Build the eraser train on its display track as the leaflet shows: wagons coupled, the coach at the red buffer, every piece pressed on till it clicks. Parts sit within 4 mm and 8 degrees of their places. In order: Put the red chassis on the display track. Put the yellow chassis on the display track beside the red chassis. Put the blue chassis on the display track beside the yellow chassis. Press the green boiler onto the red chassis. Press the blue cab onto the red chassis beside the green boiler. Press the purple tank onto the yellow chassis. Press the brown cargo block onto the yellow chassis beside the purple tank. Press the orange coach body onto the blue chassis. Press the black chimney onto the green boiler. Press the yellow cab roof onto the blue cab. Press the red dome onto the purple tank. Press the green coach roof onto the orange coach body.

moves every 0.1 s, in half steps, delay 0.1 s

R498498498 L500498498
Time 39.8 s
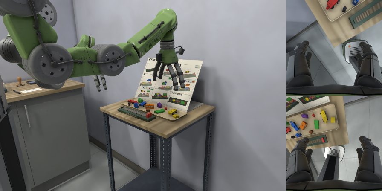C516 R527547460503599516555512418126t518426647i518574647m482574647r482426647e472515403 L438564527522597505522500402126t518574647i518426647m482426647r482574647e396539462

B501497503
L498498498 B505488512
B510476524
B515464535
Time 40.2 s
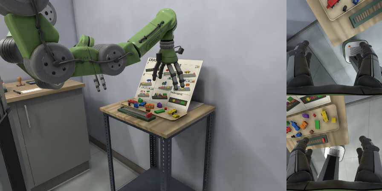C516 R528547462503599516558511420126t518426647i518574647m482574647r482426647e475515402 L436564526522597505525500403126t518574647i518426647m482426647r482574647e397539458

B519454545
B522447552
B525443556
R498500500 B526442558
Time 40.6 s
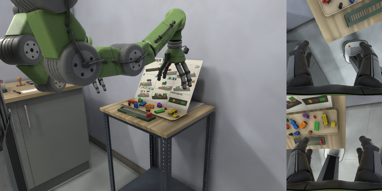C516 R537547463500599517569512429126t518426647i518574647m482574647r482426647e492515398 L437564513521597509539500408126t518574647i518426647m482426647r482574647e407539442

B525443558
B524446555
B521451550
B517459541
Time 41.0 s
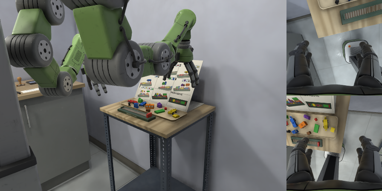C516 R544547469498599516580512441126t518426647i518574647m482574647r482426647e511515397 L437564502519597512554500416126t518574647i518426647m482426647r482574647e419539426

B513469531
B508481519
hold
hold
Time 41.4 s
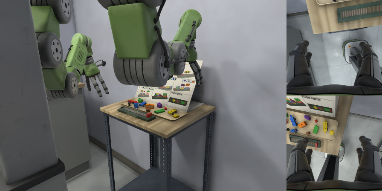C516 R547547471496599516584512447126t518426647i518574647m482574647r482426647e518515397 L439564497518597514559501419126t518574647i518426647m482426647r482574647e425539421

hold
hold
hold
hold
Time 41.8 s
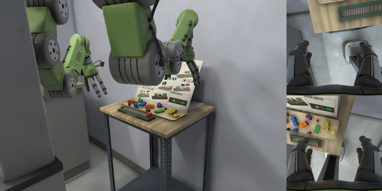C516 R545547472497599516584511447126t518426647i518574647m482574647r482426647e518515397 L437564498519597513559500419126t518574647i518426647m482426647r482574647e425539421

R511500490 L508492499500502500500t500497500i500504500m500504500r500496500
R512498486500502500500 L509490505500506500500t500491500i500509500m500509500r500491500
R513498482500504500500 L510490511500510500500t500488500i500512500m500512500r500488500
R519498479500506500500 L516492514498514500500t500490500i500511500m500511500r500489500
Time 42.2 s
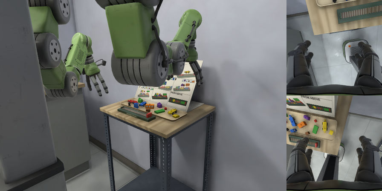C516 R548547469497599516583512445126t518426647i518574647m482574647r482426647e519515396 L439563499519597513556500417115t518566647i518435647m482435647r482565647e425537423

R525498476500506500500 L525494518498520500500t500492500i500511500m500511500r500489500
R530498473500506500500 L534496525498526500500t500494500i500511500m500511500r500489500
R536498468500506500500e507502493 L541496532498530498500t500495500i500511500m500511500r500489500e507480543
R537498468500508500500 L546496535500534498500t500494500i500511500m500511500r500489500
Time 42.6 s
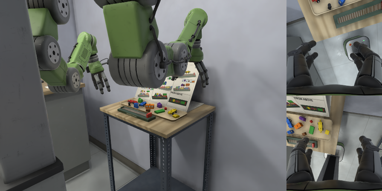C516 R555547464498599516580512442126t518426647i518574647m482574647r482426647e521516393 L446562505520598507540498408092t518556647i518448647m482448647r482552647e426534431

R537500464500508500500 L549498539499536496500t500493500i500511500m500511500r500489500
R537500462500508500500 L551498539499538496500t500492500i500511500m500511500r500489500
R541498463500508500500 L551498541499538496500t500492500i500512500m500512500r500488500
R542500461500508500500 L551498541499538494500t500491500i500512500m500512500r500488500
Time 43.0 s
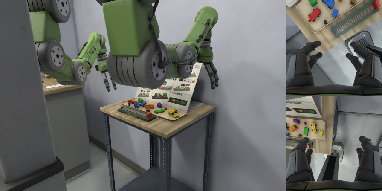C516 R562547458498599517577512437126t518426647i518574647m482574647r482426647e523517390 L456562512523597500516496401073t518549647i518459647m482459647r482541647e429531440

R544500459500510498500 L553498540501538494500t500491500i500512500m500512500r500488500
R544498459500510498500 L551498541501538494500t500491500i500512500m500512500r500488500
R544498459498510500500 L551496541501538492500t500489500i500506500m500506500r500494500
R544498459498510500500 L551496541500538490500t500488500i500505500m500505500r500495500
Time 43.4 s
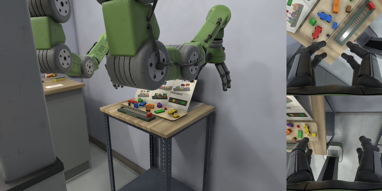C516 R573547449500599516572512431126t518426647i518574647m482574647r482426647e527517385 L469562522526596491484495401046t518536647i518474647m482474647r482526647e434525457

R544498459500510500500 L551500541502538490500t500487500i500503500m500503500r500497500
R544500459500508500500 L551502541502536490500t500493498i500513497m500513497r500487497
R542498459500508500500 L549504539502534490500t500498500i500501500m500501500r500499500
R542498461500510500500 L544508536502532490500t500499500
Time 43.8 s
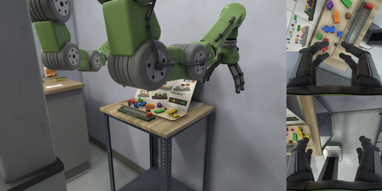C516 R582547440501599517567512427126t518426647i518574647m482574647r482426647e530516381 L480563531529594483458496409027t518525646i518482646m482482646r482518646e440520469

R541498461500510500500 L535518527503526491500i500495501m500495501r500505501
R539498464500508498500 L527528520503518493500t500498500
R537498464500508498500 L516532512503512493500
R535498466500508500500 L509530507501508496500
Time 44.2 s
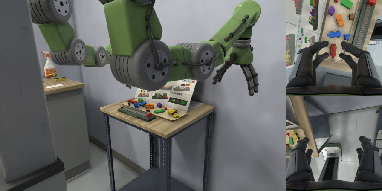C516 R591547433502599516562512422126t518426647i518574647m482574647r482426647e534516379 L486568536530593479444499417030t518523647i518477647m482477647r482523647e443518476

R534498468500506500500 L502528502
R530500471500506500500 L500526498
R526500474500506500500 L499520496
R523498476500506500500 L500512498
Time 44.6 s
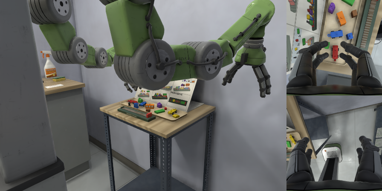C516 R598547427502599516558512420126t518426647i518574647m482574647r482426647e537515377 L487574537530593478443499418030t518523647i518477647m482477647r482523647e444520477

R519498479
R514500484500504498500 L498502498
R507498491
hold
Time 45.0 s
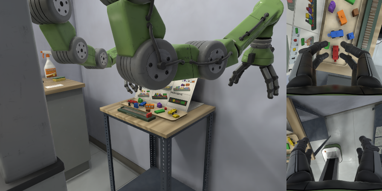C516 R601547424503599516556512418126t518426647i518574647m482574647r482426647e539515376 L487575537530593478443500418030t518523647i518477647m482477647r482523647e444520477

hold
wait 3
R497498496 L497496496
hold
R497498496 L497496496
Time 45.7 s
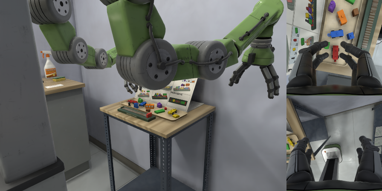C516 R601547424503599516556512418126t518426647i518574647m482574647r482426647e538515376 L487575537530593478443500418030t518523647i518477647m482477647r482523647e444520477

hold
hold
L489518496
L481538495502502498500
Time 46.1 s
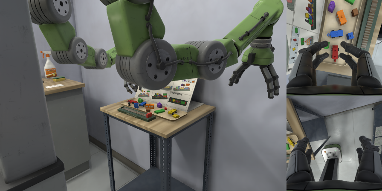C516 R601547424503599516556512418126t518426647i518574647m482574647r482426647e538515376 L486576537530593478443500418030t518523647i518477647m482477647r482523647e443521476

L483550497
L494550499
L500542498
L500528498
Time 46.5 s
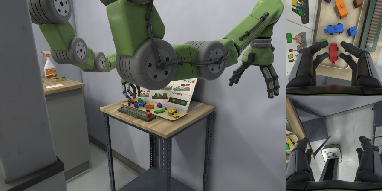C516 R601547424504599516556511418126t518426647i518574647m482574647r482426647e538515376 L484587536531593478442500418030t518523647i518477647m482477647r482523647e442524476

L499514496
L499504496
hold
L498500498
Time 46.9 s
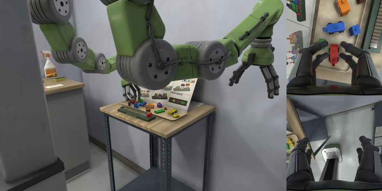C516 R601547424503599516556511418126t518426647i518574647m482574647r482426647e538515376 L484589536531593479442501418030t518523647i518477647m482477647r482523647e442525476

hold
hold
Lm500509500r500491500
Lm500516494r500484494
Lm500516494r500484494
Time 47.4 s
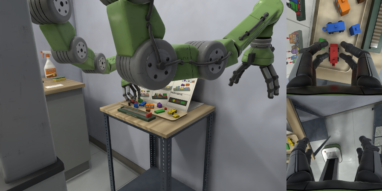C516 R601547424503599516556511418126t518426647i518574647m482574647r482426647e538515376 L484589537531593479442501418030t518523647i518477647m482480647r482520647e442525476

Lm500516493r500484493
Lm500516493r500485493
hold
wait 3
L499484496
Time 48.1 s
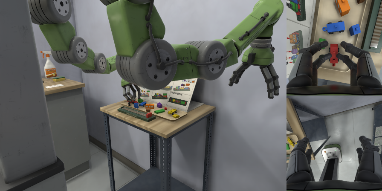C516 R601547424503599516556511418126t518426647i518574647m482574647r482426647e538515376 L484589536531593479442501418030t518523647i518477647m482486644r482514644e442525476

L499470496500506500500
L497462492500522500500
L496462485500542500500
L495468481500560500500
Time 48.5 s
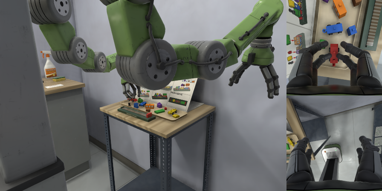C516 R601547424503599516556511418126t518426647i518574647m482574647r482426647e538515376 L483583535529593476434501425030t518523647i518477647m482486644r482514644e443522477

L492476477500570502500
L492482475498574502500
L492486475498576502500
L492488475500576500500
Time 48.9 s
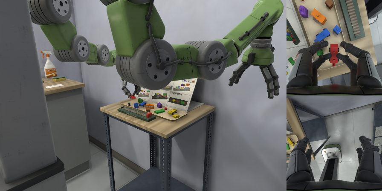C516 R601547424503599516556511418126t518426647i518574647m482574647r482426647e538515376 L482579531513593465405500468030t518523647i518477647m482486644r482514644e448512480

L492492473500576500500
L494494473500576502500e527484492
L494494473500574502500e526496484
L492496473500574500500
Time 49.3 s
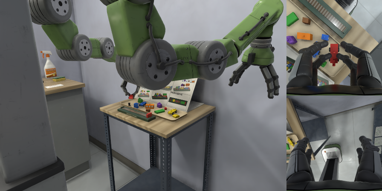C516 R601547424503599516556511418126t518426647i518574647m482574647r482426647e538515376 L480578526492593464403500523030t518523647i518477647m482486644r482514644e453509478

Re502500502 L492498473500574500500e517504469
L491500471500576502500
L491498471500574502500
L491498471498574500500e502522451
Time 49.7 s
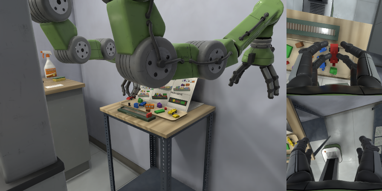C516 R601547424503599516556511418126t518426647i518574647m482574647r482426647e538515376 L478578521474593474429500571030t518523647i518477647m482486644r482514644e455510469

L491498471498574500500
L491500471500576500500
L490498473500576500500
L488500474500574502500
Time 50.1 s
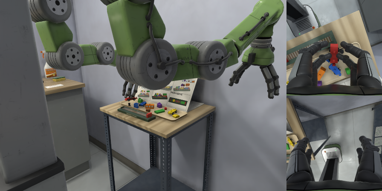C516 R601547424503599516556512418126t518426647i518574647m482574647r482426647e538515376 L476578515465593492478500598030t518523647i518477647m482486644r482514644e452515456

L489500471500574502500
L489500471500572500500
L488500474500572500500
Re502498502 L488502476500568502500e463532445
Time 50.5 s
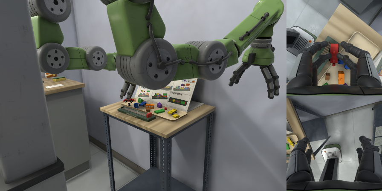C516 R601547424503599516556512418126t518426647i518574647m482574647r482426647e539515376 L474578510466593512532499595030t518523647i518477647m482486644r482514644e444518441

L490506477500560502500
L491512483500544500500
L494514489498530500500
L495516495498516500500
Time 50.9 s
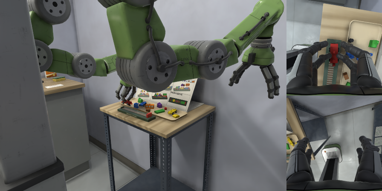C516 R601547424503599516556512418126t518426647i518574647m482574647r482426647e539514376 L472579507473593525567499575030t518523647i518477647m482486644r482514644e438523433

L498514498
L498512498
L498508498
L498506498
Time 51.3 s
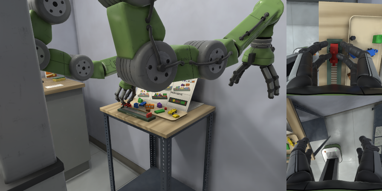C516 R601547424503599516556512418126t518426647i518574647m482574647r482426647e538515376 L472582506474593525570500572030t518523647i518477647m482486644r482514644e437524432

hold
hold
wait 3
L498500500
hold
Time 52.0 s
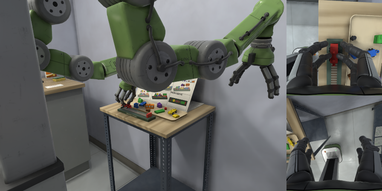C516 R601547424503599516556512418126t518426647i518574647m482574647r482426647e538515376 L472583507474593525570500572030t518523647i518477647m482486644r482514644e437525432

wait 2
L500502500502500502500
L500504500
L500504500
L500504498
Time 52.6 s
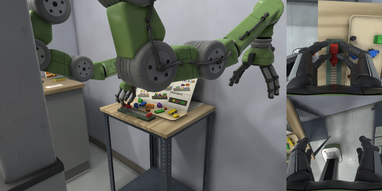C516 R601547424503599516556512418126t518426647i518574647m482574647r482426647e538515376 L472584507473593526570500572030t518523647i518477647m482486644r482514644e438525433

L500506498
L498506498
L498506500
L498506498
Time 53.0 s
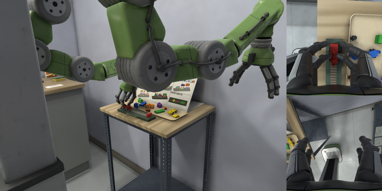C516 R601547424503599516556512418126t518426647i518574647m482574647r482426647e538515376 L472585507473593526570500572030t518523647i518477647m482486644r482514644e438526433

L498506498
L498506498
hold
hold
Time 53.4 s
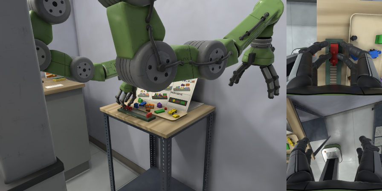C516 R601547424503599516556512418126t518426647i518574647m482574647r482426647e538515376 L472586507473593526570500572030t518523647i518477647m482486644r482514644e438526433

L498506498
hold
hold
L498500498
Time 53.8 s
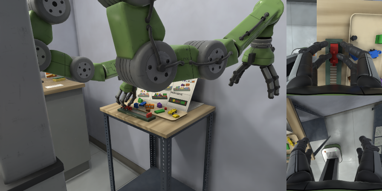C516 R601547424503599516556512418126t518426647i518574647m482574647r482426647e539515376 L472586507473593526570500572030t518523647i518477647m482486644r482514644e438526433

L498496498
L498494498
L497494496
hold
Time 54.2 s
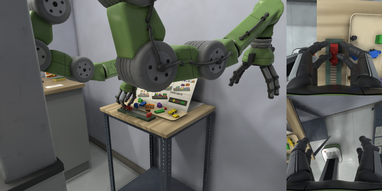C516 R601547424503599516556512418126t518426647i518574647m482574647r482426647e538515376 L472585507473593526570500572030t518523647i518477647m482486644r482514644e438526432

L498500498
L498502500
L498504500
L498506498
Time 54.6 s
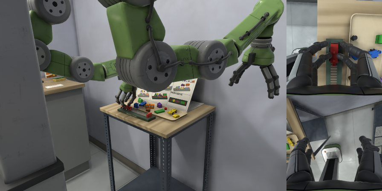C516 R601547424503599516556512418126t518426647i518574647m482574647r482426647e538515376 L472586507473593526570500572030t518523647i518477647m482486644r482514644e438526432

L498506498
hold
hold
hold
